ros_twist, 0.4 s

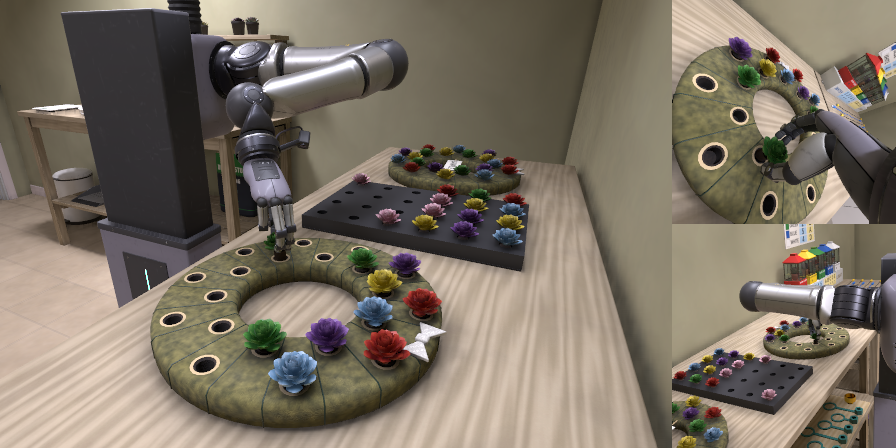R -242 -399 927, 0 0 -100, -70 -71 0, 35, tips 12 13 104, 20 60 105, 6 61 106, -8 35 48. Base. Camera -698 -695 1177, 84 38 -39, 41 -91 1

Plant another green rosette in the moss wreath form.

twist: {linear: {x: 0.000, y: 0.000, z: -0.022}, angular: {x: 0.00, y: 0.00, z: 0.00}}
gripper: {position: 0.021}
thumb: {thumb_x: 0.000, thumb_y: 0.000, thumb_z: 0.000}
index: {index_x: 0.000, index_y: 0.000, index_z: 0.000}
middle: {middle_x: 0.000, middle_y: 0.000, middle_z: 0.000}
ring: {ring_x: 0.000, ring_y: 0.000, ring_z: 0.000}
cmd_vel: {linear: {x: 0.000, y: 0.000}, angular: {z: 0.000}}
